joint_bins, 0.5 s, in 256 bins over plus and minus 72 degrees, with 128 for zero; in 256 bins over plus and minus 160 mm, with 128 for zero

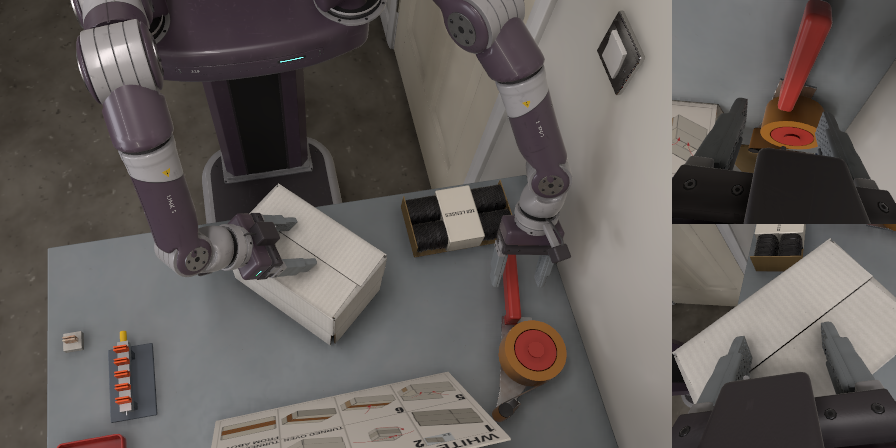R joints -7 58 2 94 -117 -57 33, 458 29 182, -19 73 -66, 97 25 0, 70. L joints 31 44 48 49 -134 -26 -80, 551 406 98, 43 -11 -90, 17 99 -4, 70. Torso joints 794. Base. Camera 895 4 1205, -41 9 -91, 18 98 1

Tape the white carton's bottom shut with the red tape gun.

128 128 128 128 128 128 128 191 128 136 126 122 129 128 124 189 128 128 128 128
